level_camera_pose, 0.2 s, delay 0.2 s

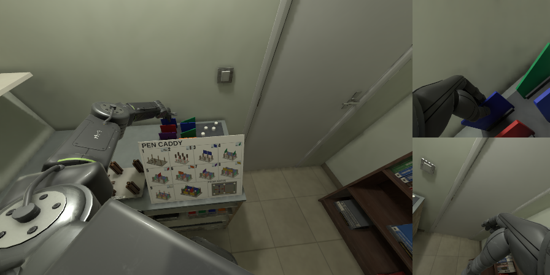R 428 112 252, 0 100 0, 39 0 92, 81, tips 13 -10 103, 18 89 104, 3 90 105, -11 90 102, -24 88 86. L -236 587 668, -1 99 10, 8 10 -99, 2, tips 13 -30 105, 18 -44 106, 3 -44 106, -11 -44 102, -23 -45 92. Base. Head 23 49. Camera 675, 0 75 66, 100 0 0
R607528313500600500539500592081t500500500i500500500m500500500r500500500l500500500 L441647417499599510508510401002t500500500i500500500m500500500r500500500l500500500 B500500500 E500500

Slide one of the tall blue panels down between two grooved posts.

L441633417499599510508510401000t504469483i498517491m501508495r501504498l500504499
